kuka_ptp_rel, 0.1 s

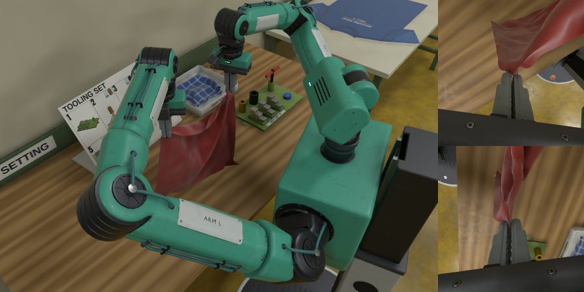R joints 122 45 -81 117 125 -106 -15, 411 -175 357, 0 0 -100, 100 8 0, 3. L joints 132 29 -100 102 127 -93 10, 480 81 362, 2 0 -100, -88 -48 -1, 2. Torso joints 558. Base. Camera 27 687 1023, 32 -65 -69, -90 -44 -1

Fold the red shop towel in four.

R: GRIP(5.7)
L: PTP_REL {A1 0.05, A2 0.05, A3 0.04, A4 0.03, A5 0.04, A6 -0.06, A7 0.01}
L: GRIP(1.2)
